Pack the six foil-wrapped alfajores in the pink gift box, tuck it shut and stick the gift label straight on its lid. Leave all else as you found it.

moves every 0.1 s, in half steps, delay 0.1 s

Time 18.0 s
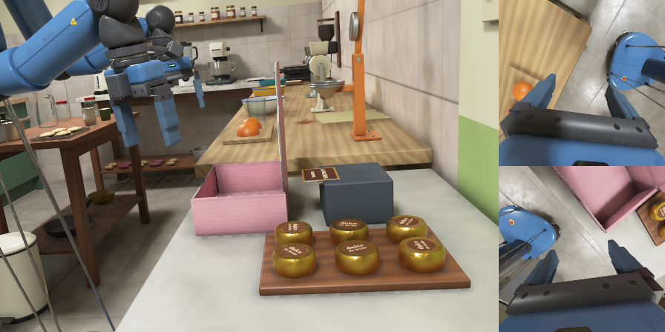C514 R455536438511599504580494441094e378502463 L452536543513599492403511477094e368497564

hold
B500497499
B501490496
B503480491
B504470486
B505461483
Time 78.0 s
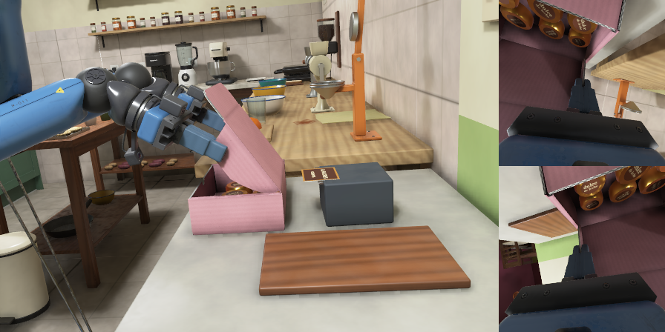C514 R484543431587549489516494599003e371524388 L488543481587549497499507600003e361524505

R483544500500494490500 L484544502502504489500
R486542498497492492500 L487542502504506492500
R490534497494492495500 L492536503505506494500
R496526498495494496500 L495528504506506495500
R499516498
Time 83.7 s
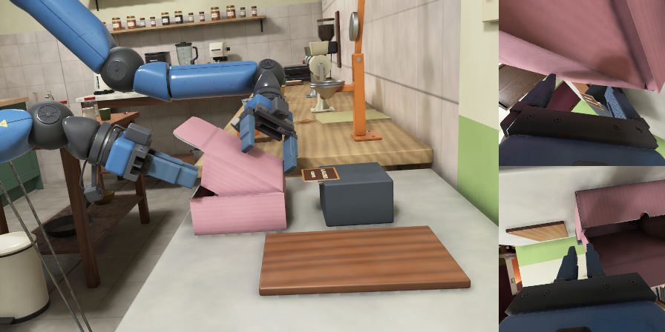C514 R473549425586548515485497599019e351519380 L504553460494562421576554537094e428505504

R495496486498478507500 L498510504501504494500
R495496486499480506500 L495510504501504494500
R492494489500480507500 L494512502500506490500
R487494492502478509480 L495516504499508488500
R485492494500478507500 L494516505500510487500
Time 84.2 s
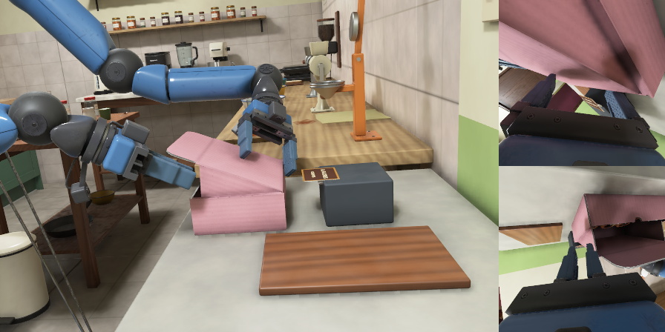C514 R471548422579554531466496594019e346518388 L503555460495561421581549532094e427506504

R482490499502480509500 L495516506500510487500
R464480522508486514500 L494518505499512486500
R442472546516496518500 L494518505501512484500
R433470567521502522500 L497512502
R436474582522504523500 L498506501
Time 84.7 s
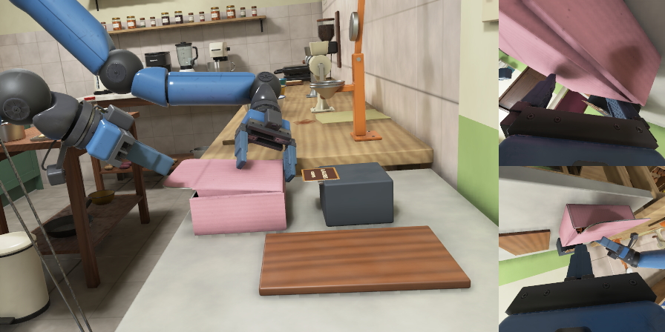C514 R459542430567560544459480589000e342517386 L502559462494562421589539525094e427506505

R450484594522506523500
R465494603519506523500
R482502610519506523500
R499508613519506526500
R518512608519506526500 L500502500500500497500
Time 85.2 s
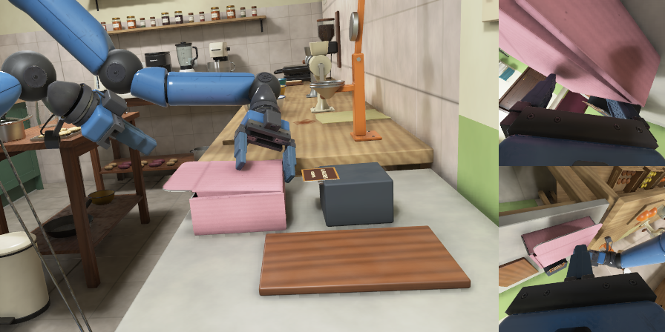C514 R451541458556564552472456585000e359521377 L501559462494562422589540525094e427506505

R534514599518506524500
R539522583516506521500
R533530565510506517500
R520538537506504511500
R509540516
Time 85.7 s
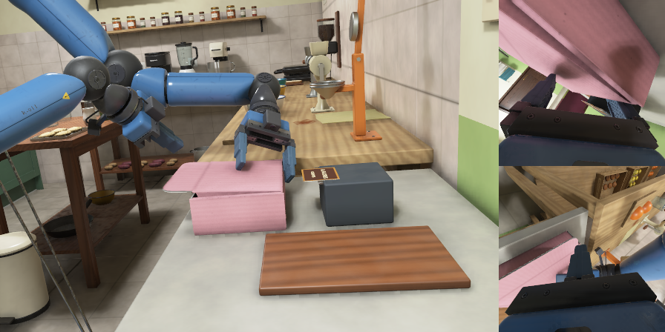C514 R459548479548567556486443581000e375525391 L502559462495562421589539524094e426506505

R504526502
R500508497
hold
R500500500
R500502500
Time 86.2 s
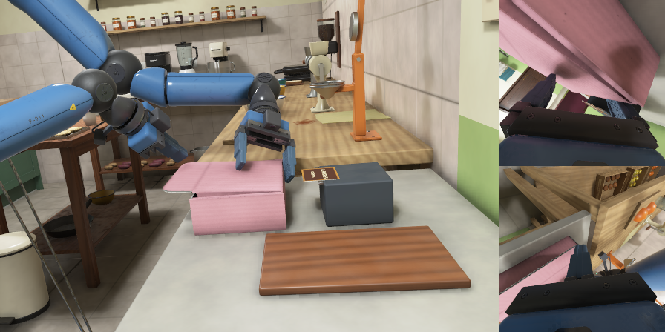C514 R459551479548567556486443581000e375525391 L501559462495562421589539525094e426506505

R498514497499498498500
R495528494498492497500
R498528494492484489500
R501520494487480482500 L502500499500500500500
R501518494483478480500 L502492496500494507500
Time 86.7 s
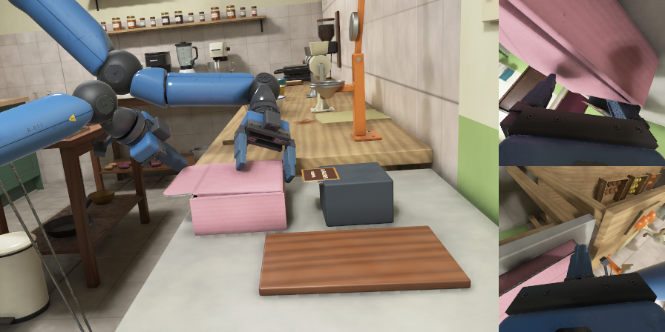C514 R459557478547567558473449581000e373524389 L502559462495562422589539525094e427506505

R499518496482476479500 L505486494501488514500
R499516496482474479500 L507480492502484519500
R501516494482476479500 L507476492501482522500
R502518493482476479500 L507478492500484520500
R504518495482476479500 L505482494500486517500
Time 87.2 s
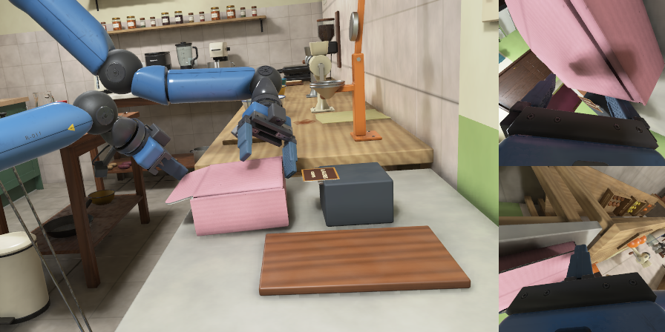C514 R458561477547567558446470579000e372524389 L504555460496562421577552537094e427506504

R508516494482476479500 L503490498501492512500
R510516493482476479500
R510514493482476479500
R511510494482476479500
R511494494482478479500
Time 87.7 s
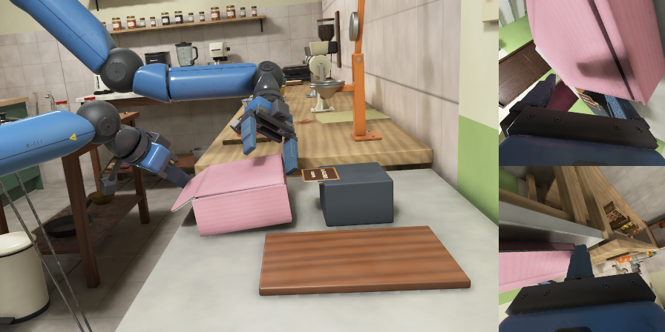C514 R460565476546567558425495566000e372524389 L505553460496562421574555539094e428505504

R511474494483478478500
R514458495484478479500
R519452496484480479500
R526452495486482478500
R532458496486480478500
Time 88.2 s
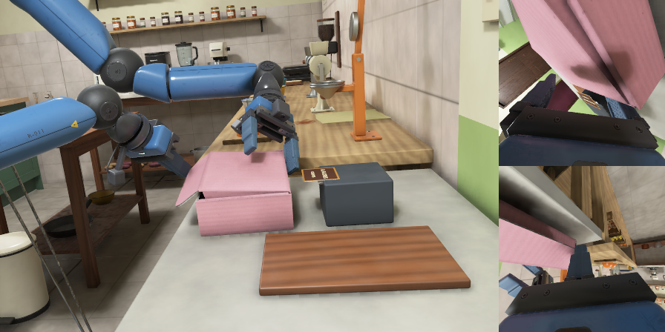C514 R462556474546567558414517549000e373524390 L505553460496562421574554539094e428505504

R536476495484478479500
R544492495484478479500
R544504495487482482500
R539506496490488487500
R525504497494496492500
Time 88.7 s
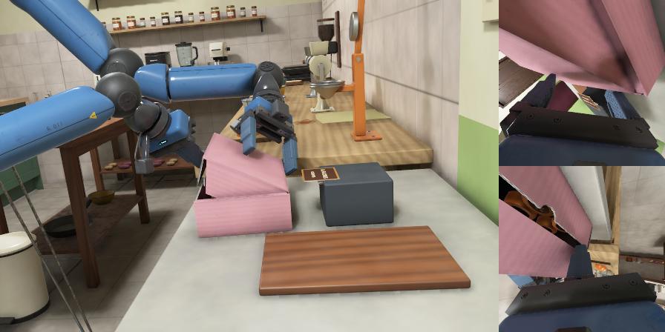C514 R472554473546567558411535530000e379525395 L504553460496562421573555539094e428505504

hold
hold
hold
R499498498 L498506497500500493500
R497498500 L498512494499502486500
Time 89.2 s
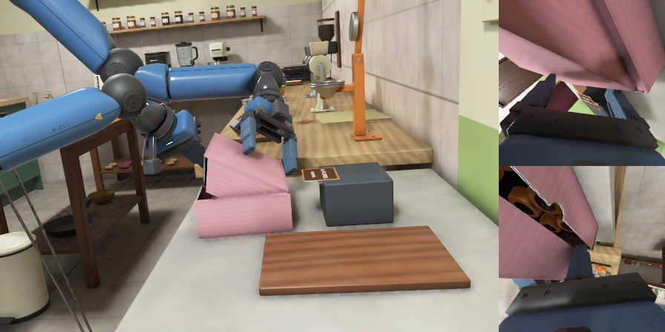C514 R473554473547567557412537529000e379525395 L504553459497561421574554539094e427506504

R497498500 L495520496500506483500
R496496501502500499500 L490524500501512482500
R486492498 L491526504501514482500
R476486495 L491526504502514483500
R471484494 L492524503504510485500
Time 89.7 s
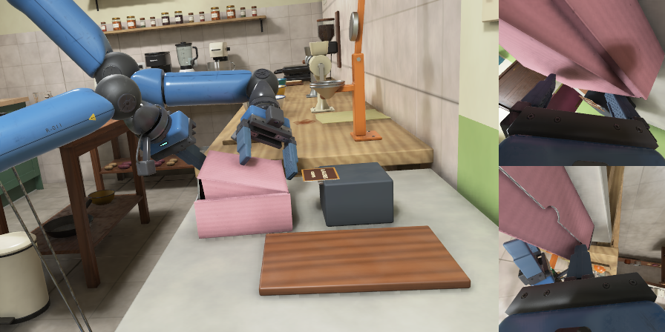C514 R469553472547567557412537529000e377525393 L503558459499561421585542532094e425507504

R471488494 L495518504502508486500
R480492497 L497512502
L500506503500502497500
L501504502
hold
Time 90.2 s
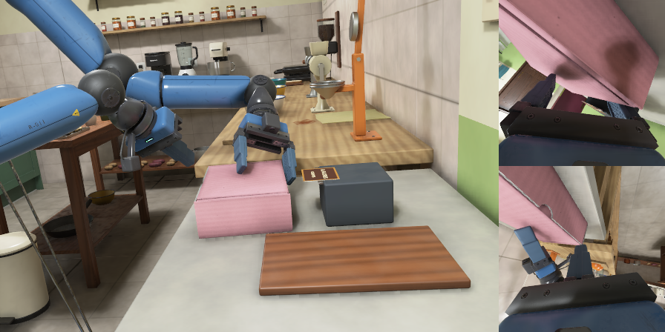C514 R465552471547567557412537529000e374524391 L502560460499561421588538528094e424508504

hold
hold
R492500483509492508500 L502484506
R484500462520486517500 L503462510502498499460
R480498440529480526500 L507442510498490501460
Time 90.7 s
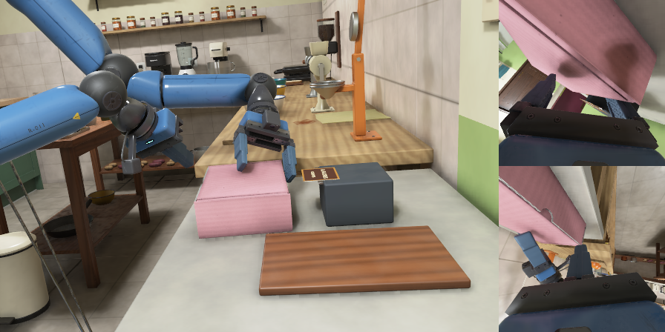C514 R463552468540565565408529527000e371524390 L503556461500562421588538529094e423508504

R480496423532476533500 L506434505495480506460
R499492411529478529500 L508440494490462513460
R524492408519486518500 L508454484484448519460
R548494410509496506500 L509464478481442522460
R567496415500506493500 L511466477478440521500
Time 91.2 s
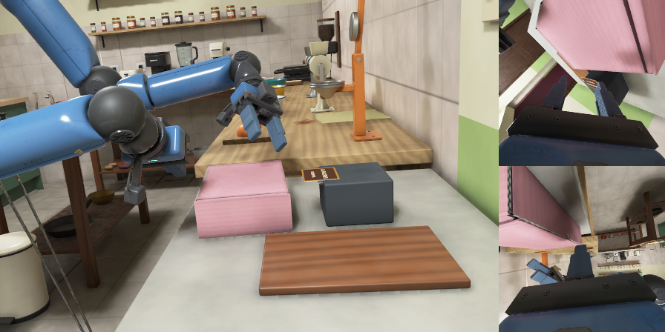C514 R466550444517555582402506516000e377525395 L505542459523555420566552554052e412515504

R581496425491516482500 L510468480478438521500
R592496432487522475500 L507470482478438521500
R600496440482524476500 L505472484480440520500
R606494451479524478500 L508474487480440520500
R611494468482522486500 L507478490477440519500
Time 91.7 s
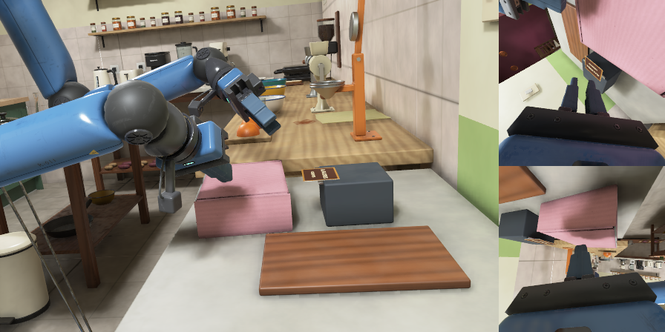C514 R491549426542558570409528531000e388524394 L507534454557548433517573567018e396521500

R610496483485518496500 L507486490477440519500
R608494504489514506500 L507500490478440521500
R601494522492510513500 L507512490477440519500
R580494530498506517500 L508520491482450516500
R555494531499502516500 L505526494487462512500
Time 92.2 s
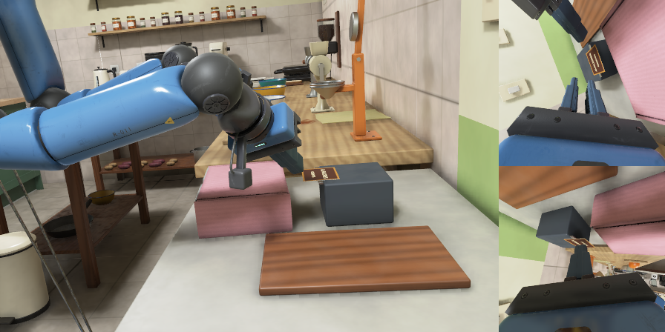C514 R518547428545566561411525539000e413518394 L509535451577550460471583547018e389523497

R544496529501502514500 L504528495488468511500
R541496529501502514500 L504528495490470510500
R538496531501500514500 L505528494489468508500
R537496533501500514500 L505528494489468508500
R535498531502500516500 L504528495488470507500
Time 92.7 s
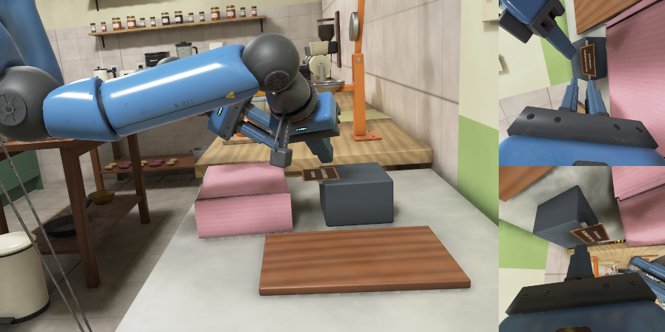C514 R530547437536571561409512539000e429509397 L510543450582554479452584527018e390522494

R537498530502500516500 L504530495488470507500
R535496531501500514500 L504532495489468508500
R531496529500500513500 L504530495488468507500
R520496517499500508500 L502520496491478504500
hold
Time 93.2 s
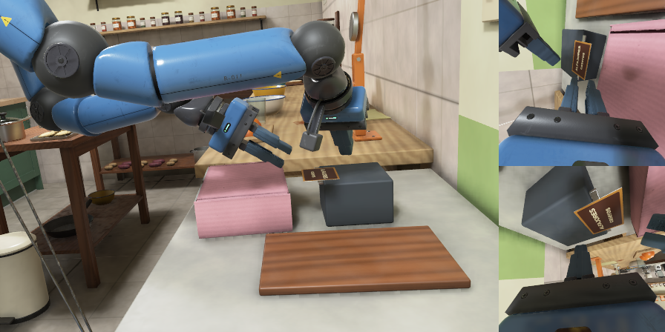C514 R539546444526574562408500539000e444497401 L512550448582557495443582504018e393521490

hold
hold
hold
hold
R498516501 L514512499
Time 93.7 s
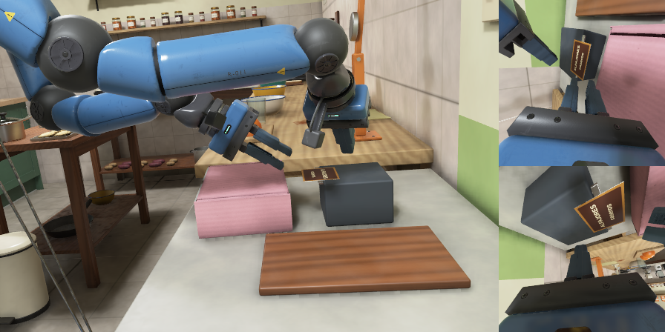C514 R538546444526574562408500539000e444497401 L511550448582557496443582503018e394521490

R497532500 L529524499
R497534500 L536524498
R499528498500502500500 L538520497
R499522498 L526506498
R499516498 L513490498
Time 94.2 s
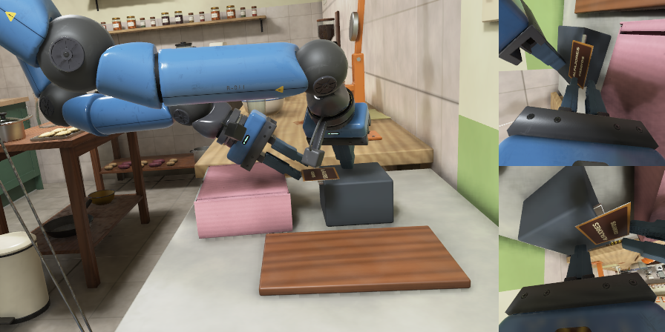C514 R538554444527574562408500540000e444497401 L520555448582557496443582503018e401519487

R497512500 L504488499
hold
hold
L503502500500500500482
hold
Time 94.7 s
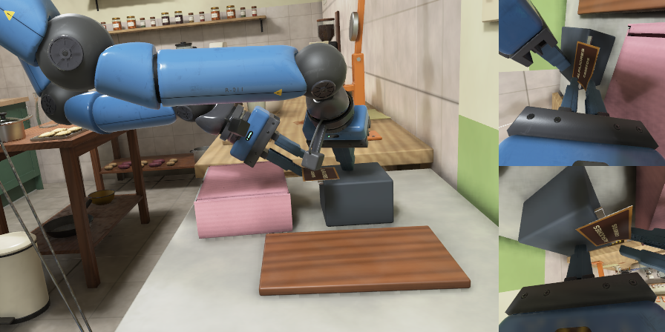C514 R538553444527574562408500540000e444497400 L521554448582557496443582503018e401518487

hold
hold
hold
hold
hold
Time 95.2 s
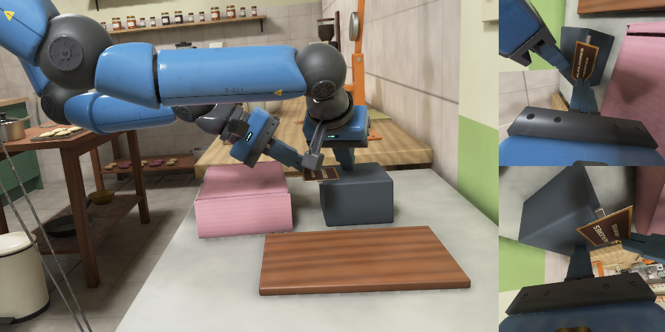C514 R538553444527574562408501540000e444497400 L520554448582557496443582503000e401518487

hold
L503498500504504499500
L500496500510508500500
L500494500514510499500
L501492502513510498500
hold
